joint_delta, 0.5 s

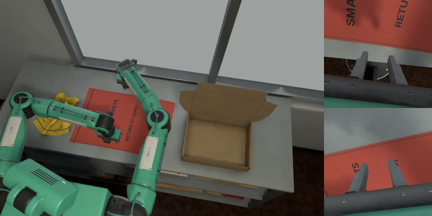R joints 85 6 -97 46 91 -80 44, 769 -46 112, 2 1 -100, -5 -100 -1, 40. L joints 82 16 -96 110 80 -84 92, 451 -30 113, 0 0 -100, -6 -100 0, 39. Torso joints 711. Base. Camera 5 -367 1457, 45 8 -89, 17 -98 0

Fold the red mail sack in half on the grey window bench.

R457477497451482532474504 L458499465473445540491505 T502 B500500500
